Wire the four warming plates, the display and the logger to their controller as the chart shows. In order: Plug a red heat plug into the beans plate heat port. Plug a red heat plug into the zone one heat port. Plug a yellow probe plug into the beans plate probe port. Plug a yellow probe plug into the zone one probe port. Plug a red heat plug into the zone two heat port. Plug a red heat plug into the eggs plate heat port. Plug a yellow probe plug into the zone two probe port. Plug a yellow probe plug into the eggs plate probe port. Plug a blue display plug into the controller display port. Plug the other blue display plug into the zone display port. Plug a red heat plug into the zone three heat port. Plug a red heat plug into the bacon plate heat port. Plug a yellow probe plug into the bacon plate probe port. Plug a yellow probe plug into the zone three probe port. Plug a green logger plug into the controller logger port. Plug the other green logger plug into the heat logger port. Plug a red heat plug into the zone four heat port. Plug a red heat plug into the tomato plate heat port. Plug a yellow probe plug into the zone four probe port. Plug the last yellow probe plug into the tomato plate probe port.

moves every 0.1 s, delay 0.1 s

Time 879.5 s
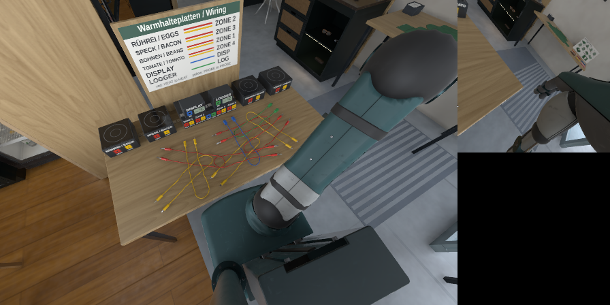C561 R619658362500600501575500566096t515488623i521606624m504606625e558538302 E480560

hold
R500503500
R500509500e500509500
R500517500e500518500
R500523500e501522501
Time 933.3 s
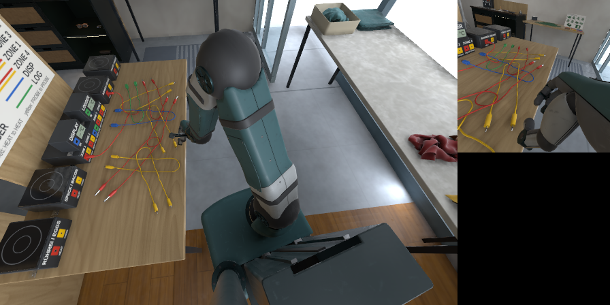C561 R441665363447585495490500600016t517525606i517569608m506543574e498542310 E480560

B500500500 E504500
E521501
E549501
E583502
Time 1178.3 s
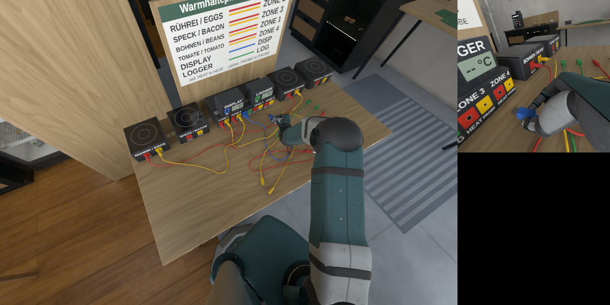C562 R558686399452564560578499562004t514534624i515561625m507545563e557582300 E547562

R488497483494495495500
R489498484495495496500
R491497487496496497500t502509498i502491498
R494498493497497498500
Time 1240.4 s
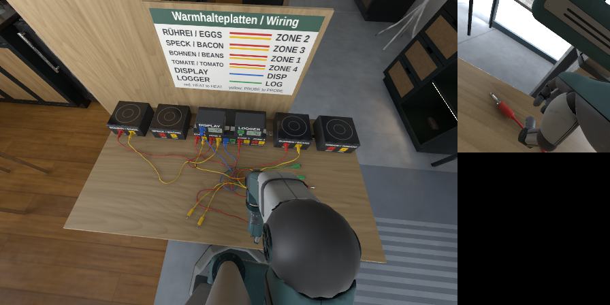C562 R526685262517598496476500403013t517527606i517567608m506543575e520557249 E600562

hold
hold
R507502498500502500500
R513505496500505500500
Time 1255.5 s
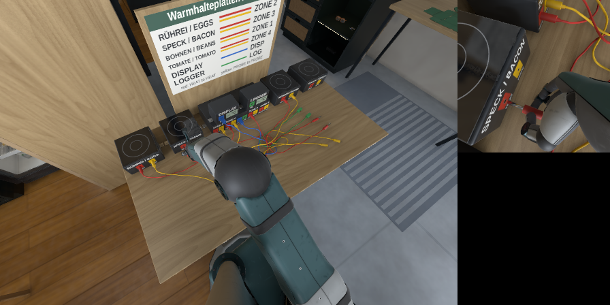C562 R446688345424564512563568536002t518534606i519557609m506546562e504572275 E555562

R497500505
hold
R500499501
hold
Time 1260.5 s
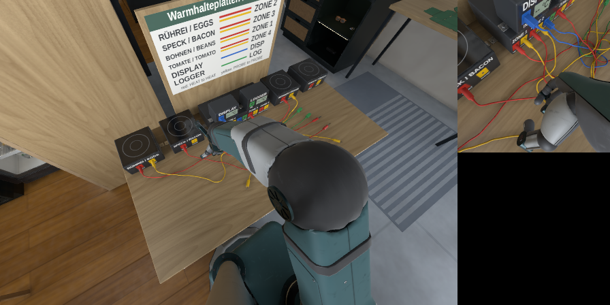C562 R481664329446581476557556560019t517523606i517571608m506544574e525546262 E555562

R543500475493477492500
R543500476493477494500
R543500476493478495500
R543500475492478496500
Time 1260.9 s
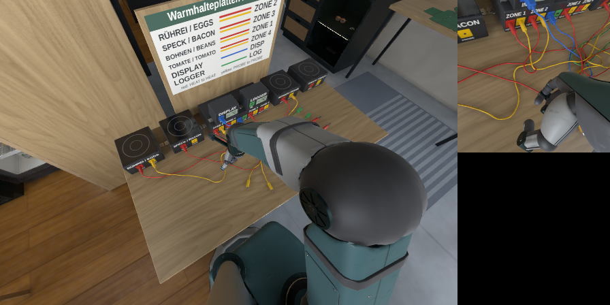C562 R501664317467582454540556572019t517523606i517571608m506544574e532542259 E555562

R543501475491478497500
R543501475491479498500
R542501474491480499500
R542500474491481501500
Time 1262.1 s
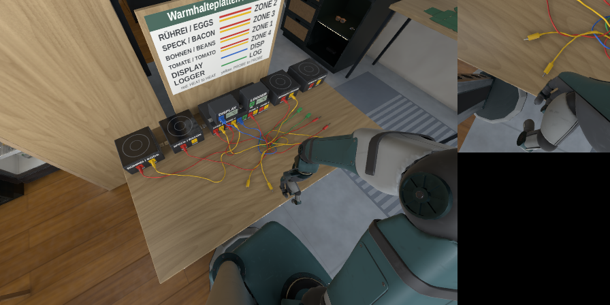C562 R558664282513561422475579557019t517523606i517571608m506544574e554539256 E555562

R541500474495490512500
R541500474496491513500
R541500475497493514500
R541500476499493515500
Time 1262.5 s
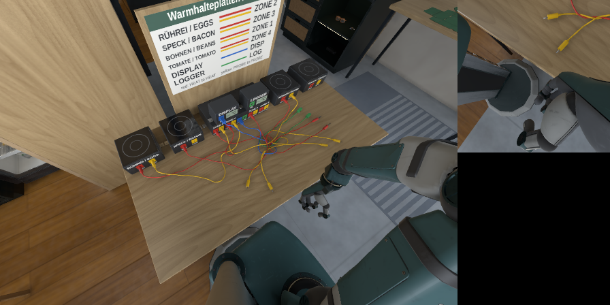C562 R578664270514558419453575546019t517523606i517571608m506544574e566540255 E555562

R542500476501494515500
R542500477502494515500
R542500476504494516500
R543499476505494516500
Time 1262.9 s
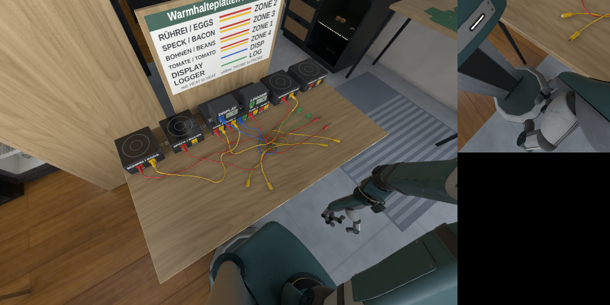C562 R597664258507561421432561541019t517523606i517571608m506544574e581544251 E555562

R544499476507494516500
R544499476509494516500
R544499476511493516500
R544499476512493516500
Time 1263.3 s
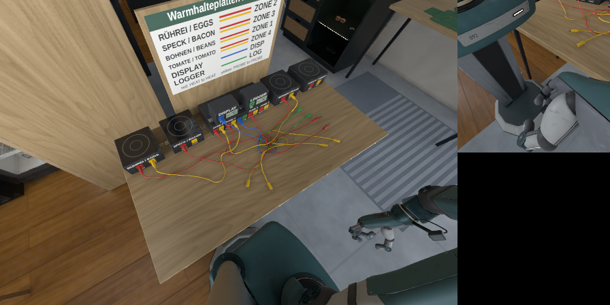C562 R617664246497571429416536540019t517523606i517571608m506544574e597550244 E555562

R543500477513493514500
R540500479513494513500
R531499484511495510500
R521500491508496506500
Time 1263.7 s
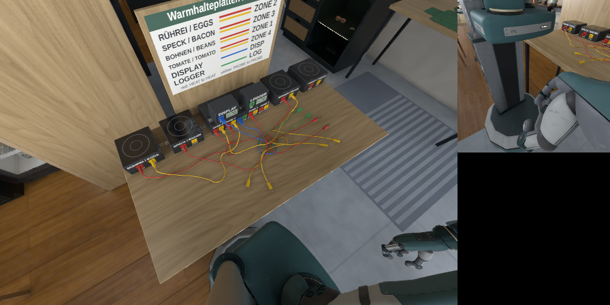C562 R637664233484583446407505536019t517523606i517571608m506544574e612561234 E555562

R510500497
R503500501
hold
hold
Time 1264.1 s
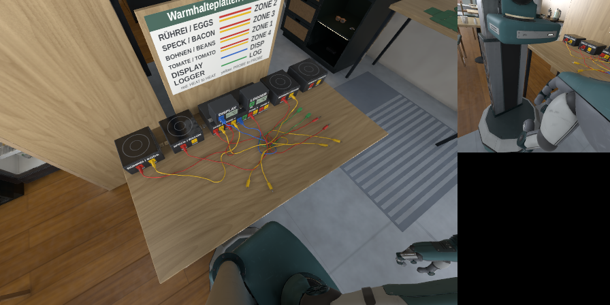C562 R641664231482585450406500533019t517523606i517571608m506544574e614563233 E555562

hold
hold
B498500503
B494500513
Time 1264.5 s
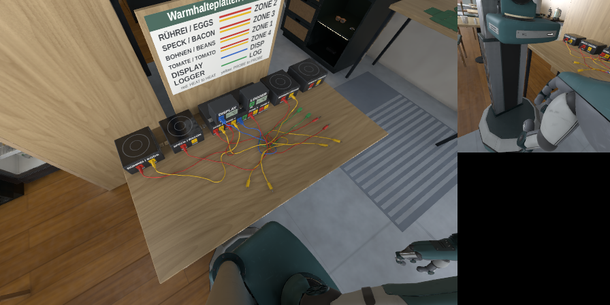C562 R641664232483585450406500533019t517523606i517571608m506544574e613563233 E555562

B488500526
R499500500 B481499540
R499500501 B475499552
B471498560
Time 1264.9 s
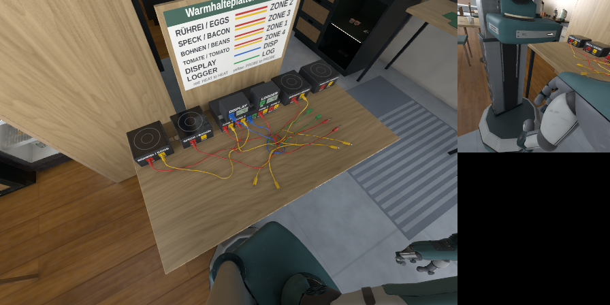C562 R641664232482585450406500533019t517523606i517571608m506544574e612563234 E555562

B468498567
B465498571
B464498572
B465498573
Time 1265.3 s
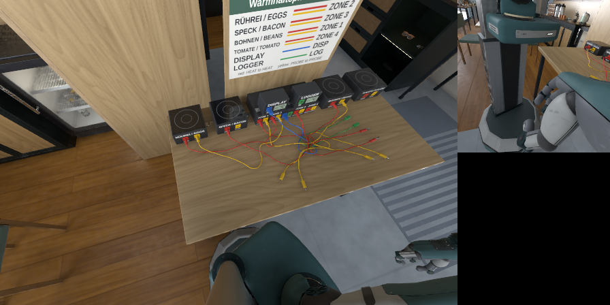C562 R641664232483585450406500533019t517523606i517571608m506544574e614563233 E555562

B468498568
B470498562
B474498553
B479499542
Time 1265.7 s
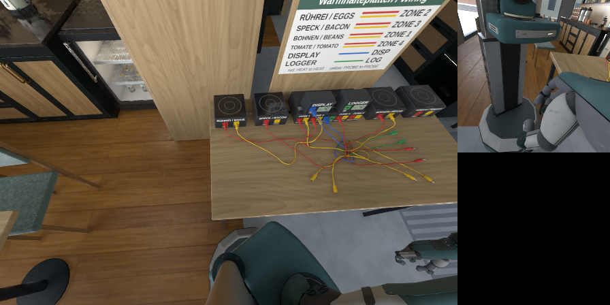C562 R641664232483585450406501533019t517523606i517571608m506544574e612563234 E555562

B485499529
B492499516
R501500498 B498500507
B501500509
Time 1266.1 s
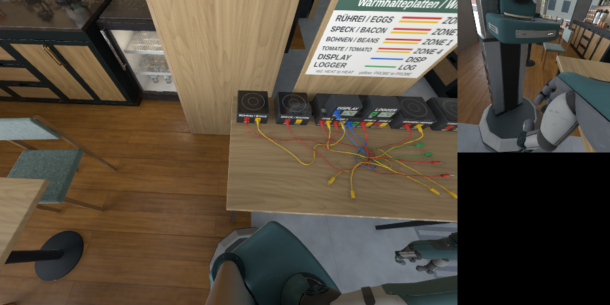C562 R641664232483585450406501533019t517523606i517571608m506544574e614563233 E555562

B501500520
R499500501 B501500533
B502500543
B503500552
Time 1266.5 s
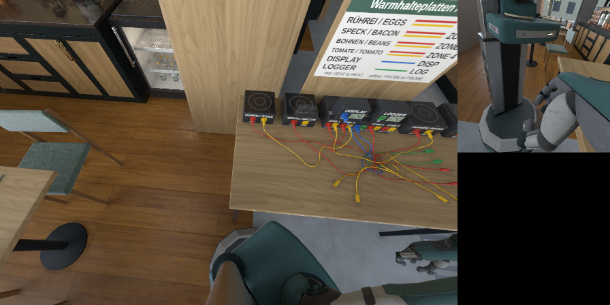C562 R641664232483585450406500533019t517523606i517571608m506544574e614563235 E555562

R500500501 B503500561
B503500568
B503500572
B503500575
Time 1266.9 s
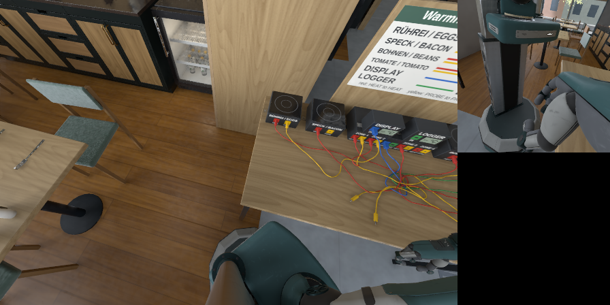C562 R641664232483585450406500533019t517523606i517571608m506544574e614563233 E555562

B503500577
B504500577
R500500500 B504500575
B503500572
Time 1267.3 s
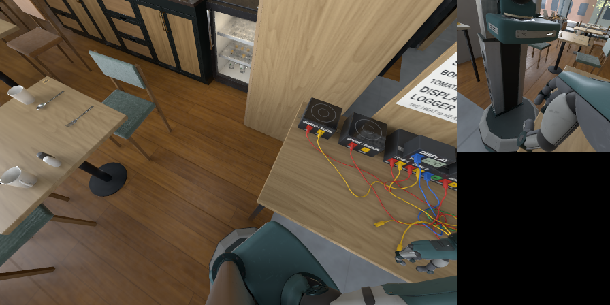C562 R641664232483585450406500533019t517523606i517571608m506544574e613563236 E555562

R500500500 B503500566
B503500559
B502500551
B502500541
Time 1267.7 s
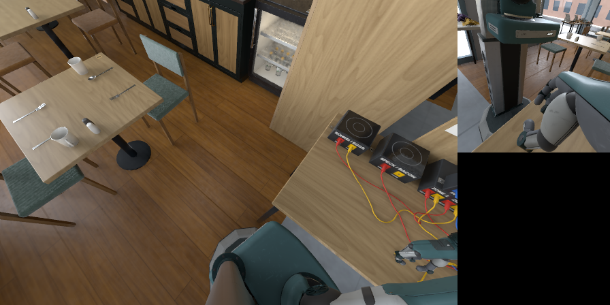C562 R641664232483585450406500533019t517523606i517571608m506544574e613563235 E555562

B502500530
R501500499 B501500519
R501500498 B500500509
hold
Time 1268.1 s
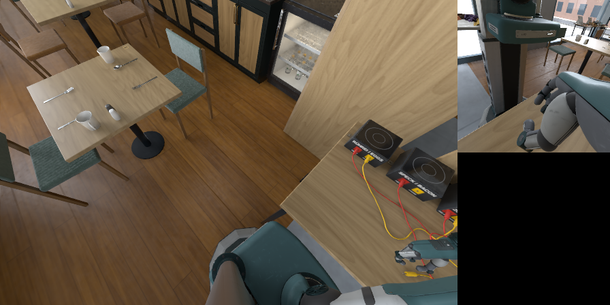C562 R641664232483585450406500533019t517523606i517571608m506544574e614563233 E555562

hold
hold
B500500500 E499500
E487500
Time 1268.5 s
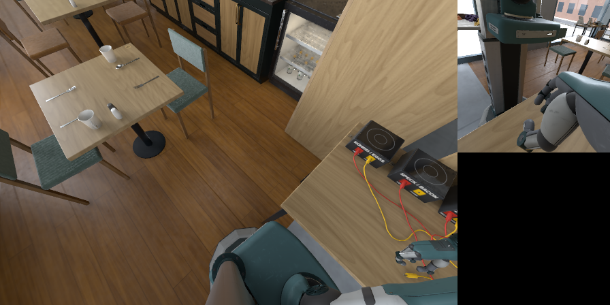C562 R641664232483585450406500533019t517523606i517571608m506544574e614563233 E555562

E463500
E432500
E401500
E375500
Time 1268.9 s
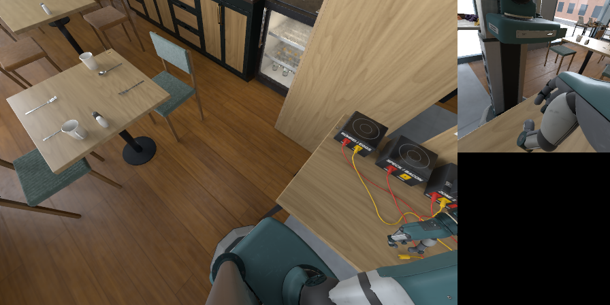C562 R638664258492585448401500516019t517523606i517571608m506544574e612563254 E544562

E357500
E349500
E350500
E363500
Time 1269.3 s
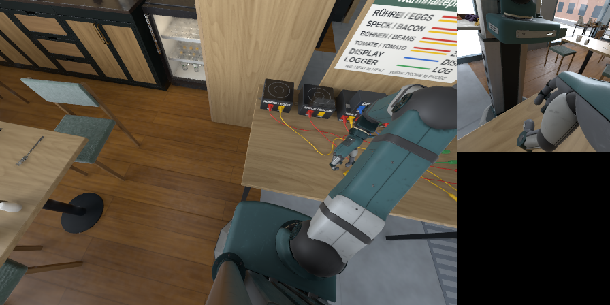C562 R597664335524585453411500455019t517523606i517571608m506544574e578563316 E509562

E384500
E414500
E448500
hold
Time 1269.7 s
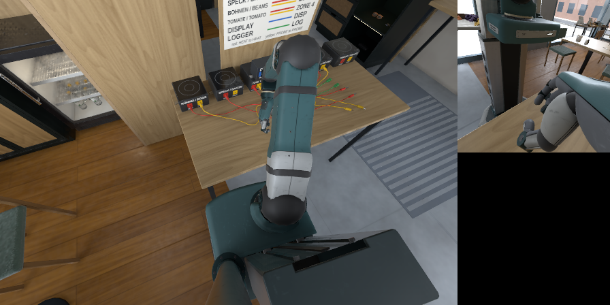C562 R542664368542585468439500420019t517523606i517571608m506544574e532563343 E482562

hold
hold
hold
hold
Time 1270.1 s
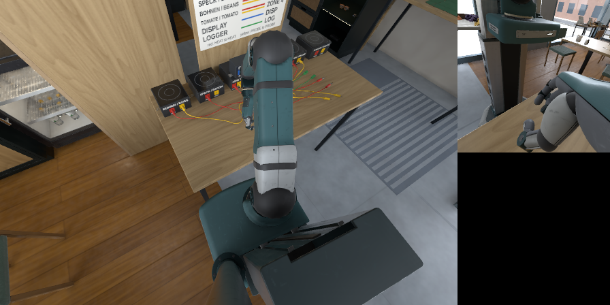C562 R530664372545585472447500415019t517523606i517571608m506544574e523563346 E477562

hold
R507503507500502500500
R515506514500504500500
R524510523500507500500
R529514530500508500500
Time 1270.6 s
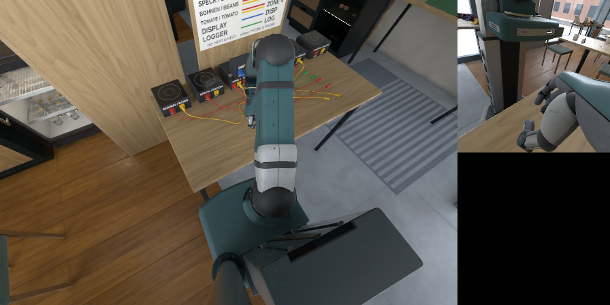C562 R534666376543585470443500418019t517523606i517571608m506544574e525565348 E477562

R529520530500507500500
R525526526500506500500
R517531518500504500500
R509534510501502499500
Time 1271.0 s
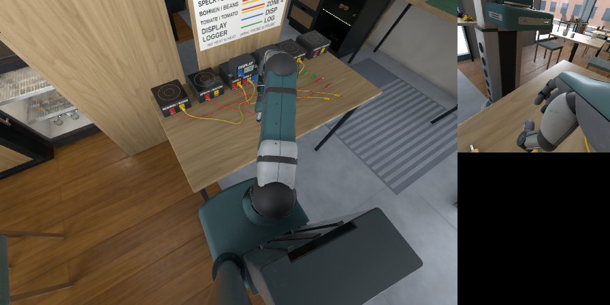C562 R547676388540585464434499425019t517523606i517571608m506544574e534582355 E477562

R502529505501501499500
R499520502
R499510500
hold
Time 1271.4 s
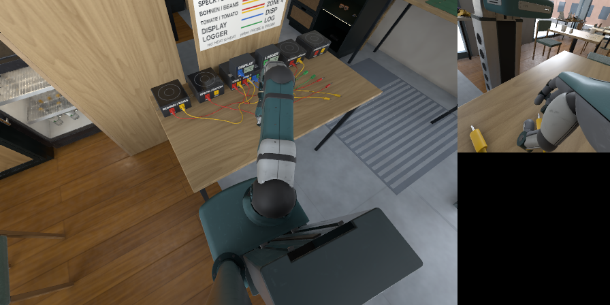C562 R548687389540584464433500426019t517523606i517571608m506544574e536593359 E477562

hold
hold
R509501501500502500500t500502500i500499500
R520503501500505500500t501505499i501495499m500500499
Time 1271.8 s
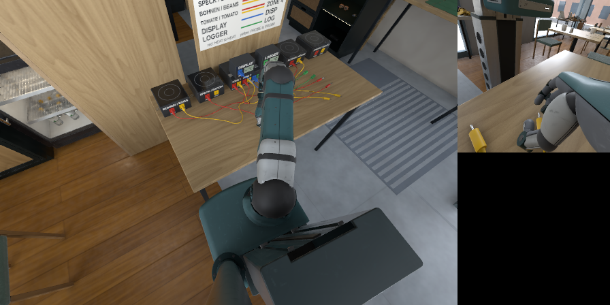C562 R550687390539585464432500427019t517523606i517571608m506544574e537594359 E477562

R529504501500507500500t500503500i500497500m500499500
R532504501500507500500t501506498i501494498m500500499
R532505501500507500500t500500501i500500501m500500501
R529507501500507500500t500503499i501495498m500500499
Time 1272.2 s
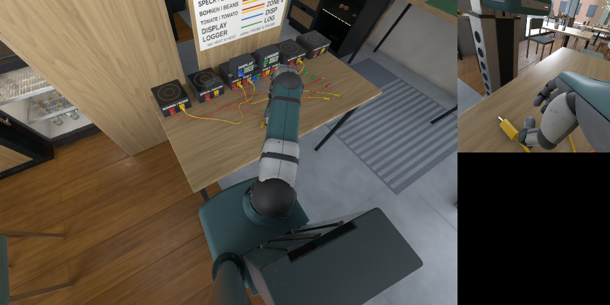C562 R562689390535585460425500433011t517528605i518566607m506543574e544598359 E477562

R520510501500505500500t500498501i500502501m500500501
R510513501
R503514501501501499500i499503501
R500513500
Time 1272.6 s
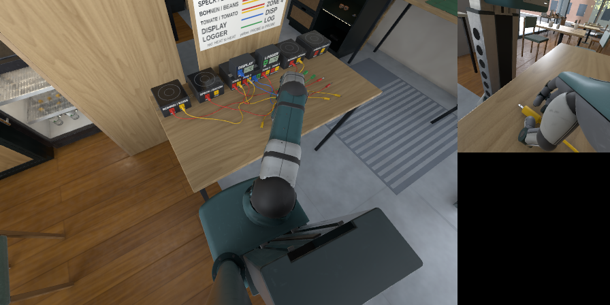C562 R570693390532585458421499438013t517527606i518567608m506543574e551606358 E477562

R499508500500500500500
hold
Rt500505500i501496500
Ri500496501
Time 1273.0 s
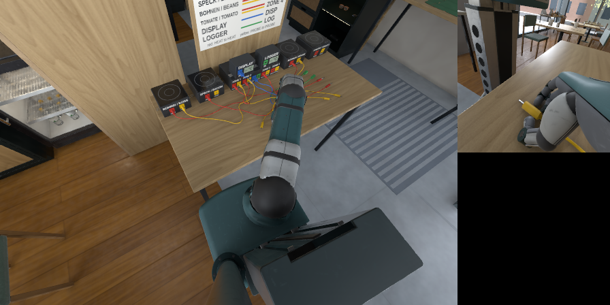C562 R570696390533585458421500438013t518527606i518567607m506543575e551609358 E477562

hold
Ri500496501
R500503500i500496500
Rt499497500i500495500
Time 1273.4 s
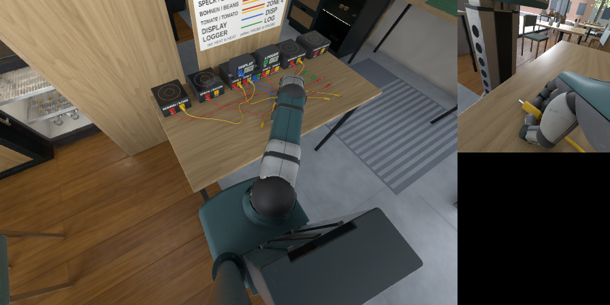C562 R570695390533585458421500438006t518532606i518563607m506543575e551609358 E477562

Ri500496500
Ri500496501
Ri500496501
Ri500496501
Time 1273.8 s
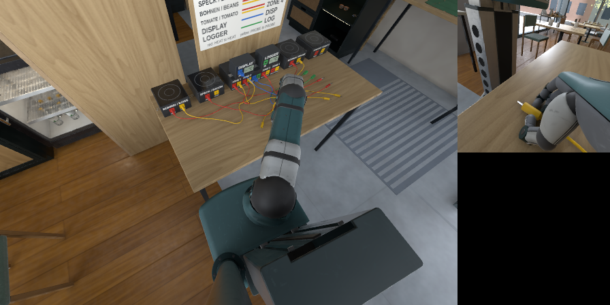C562 R570696390533585458421500438006t518530605i518559607m506543575e551609358 E477562

Rt500502500i500498499
Rt500509497i501493496m500500497
Rt501516493i503488492
Rt501516492i503486491m500500497
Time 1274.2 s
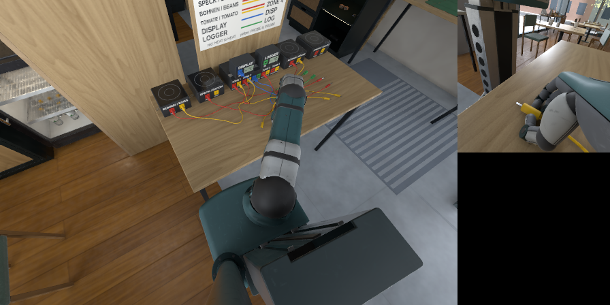C562 R570696390533585458421500438003t518532605i519557607m506544573e551609358 E477562

Rt502515493i504484491m500500497
Rt502515493m500500497
Rm500500497
Rm500500497
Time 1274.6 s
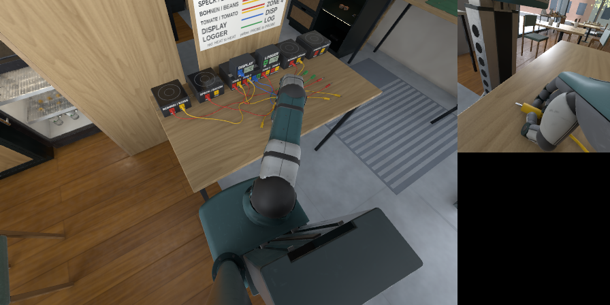C562 R570696390533585458421500439001t518534605i519557607m507544568e551609358 E477562

hold
Rm500500497
hold
R499498500m500500497
R499489500
R497480501501501497500t502513493m500501498
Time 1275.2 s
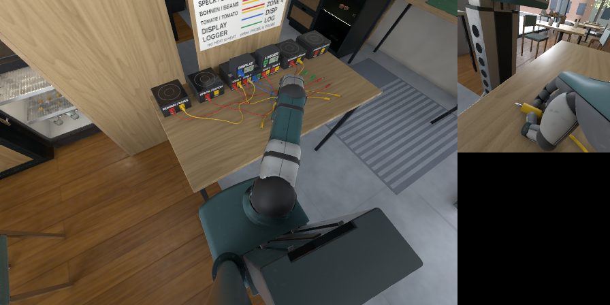C562 R570695390532585458421500439001t518535605i518557608m507544564e551607358 E477562

R493476502501503494500t501509496i503488493m500501498
R488476505502507489500t501505498i502491495
R481476510503512482500t501507497i502490494m500501499
R476476512505517477500t501509495i503488492
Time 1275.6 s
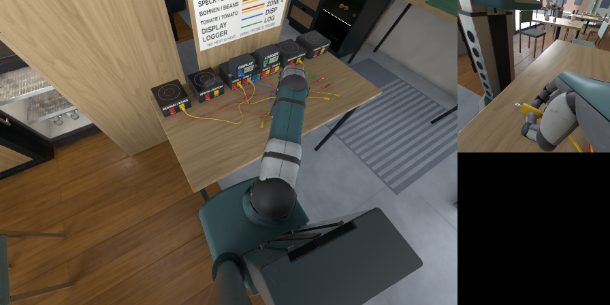C562 R566684392540581457417512445002t518534606i518557608m507545562e546595357 E477562

R474476513506520476500t501511494i503486491
R474478513507522477500t501512493i503485490m500500501
R476483514508523478500t502514492i504483488
R477489514509524480500t502515492
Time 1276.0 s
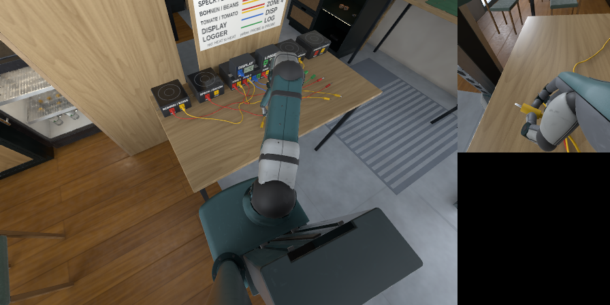C562 R554674398553568450415547475002t518534605i519557608m507545562e538585356 E477562

R477495514510526482500
R477498513510527483500
R478499513511527485500
R479500513511528487500
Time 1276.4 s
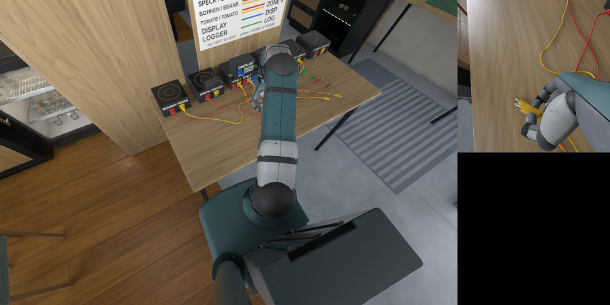C562 R544672403550562440427568510002t518534605i518557608m507545563e533581355 E477562

R479499514511529488500
R479500513511529490500
R479499513512530491500
R479499512512530493500
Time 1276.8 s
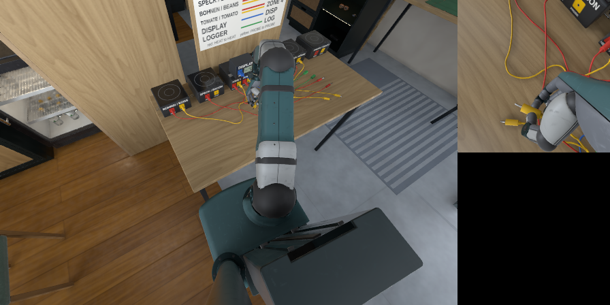C562 R533672408533565432454575548002t518534605i518557608m507545563e529576353 E477562

R479499512512530494500
R478499512512531496500
R478498511512531498500
R479498510512531499500
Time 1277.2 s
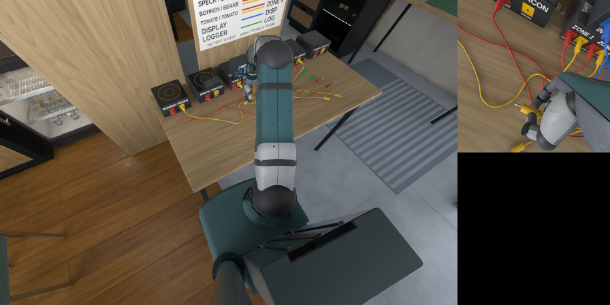C562 R523672414507575434490566574002t518534606i518557608m507545563e526570350 E477562

R478499510512531501500
R478499510511531503500
R478499510511531504500
R477500510512531506500
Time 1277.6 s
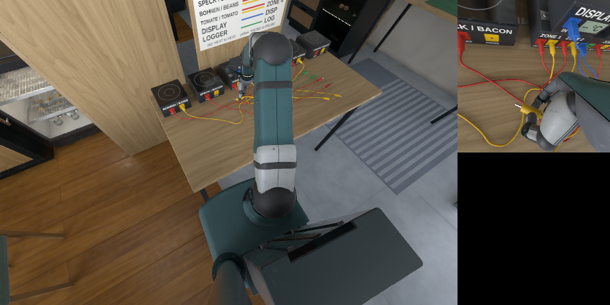C562 R511672420475586455532551580002t518534605i518557608m507545563e522562345 E477562

R477500509512530508500
R477500509511530509500
R477500509510529511500
R477501509510528512500t502513493i503484489
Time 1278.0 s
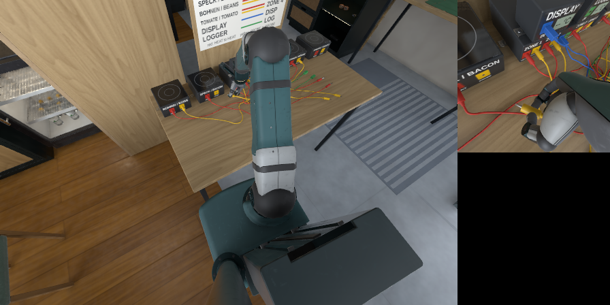C562 R500672426450586487560545566002t517534605i518557608m507545563e518559342 E477562

R478504509510526513500t502509496i503487492m500500499
R480510510508521512500t502505498i502491494
R484518510505514509500i502490494
R488524511503508505500
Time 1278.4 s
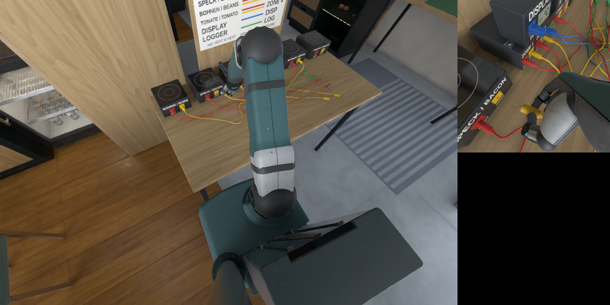C562 R491674431437576515571549550002t518534606i518557608m507545562e515560343 E477562

R492527510501504503500t501506497
R495526509i500490493m500500501
R496521507t501505498i500490494
R498513504i501491494
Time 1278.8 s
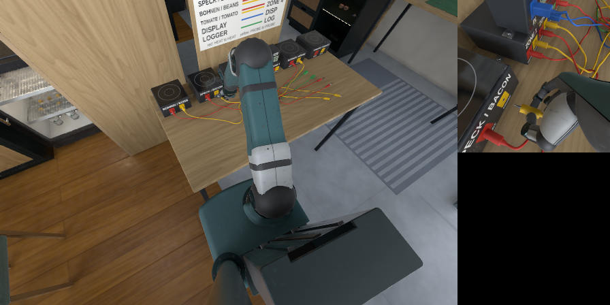C562 R486685435435572522572552546002t518534606i520557608m507545562e512569348 E477562

R500505502
hold
hold
hold
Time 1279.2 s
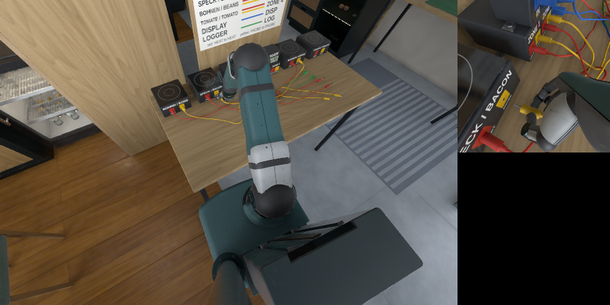C562 R486688436434572522572552546002t518534606i520557608m507545563e512572350 E477562

R498500503499502501500
R496500507498505502500
R495500509498505502500
R495500508498504502500
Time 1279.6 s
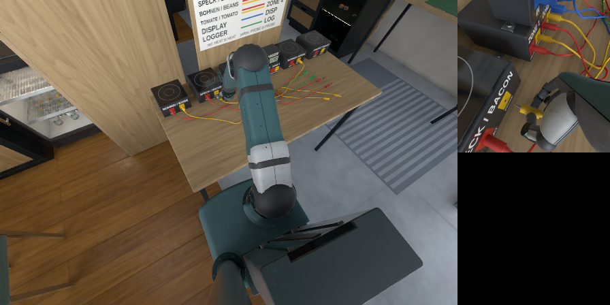C562 R484688438434571523573554542002t518534606i520557608m507545563e511574351 E477562

R496500508
R497500507
R498500504
hold
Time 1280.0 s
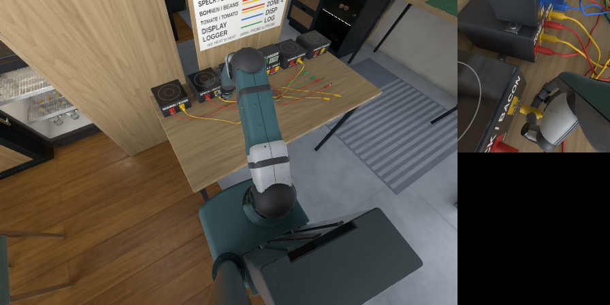C562 R483688441434571524573556539002t518534606i520557608m507545563e510576352 E477562

hold
R499500501500501501500
R498499503499502501500
R497499504499502501500
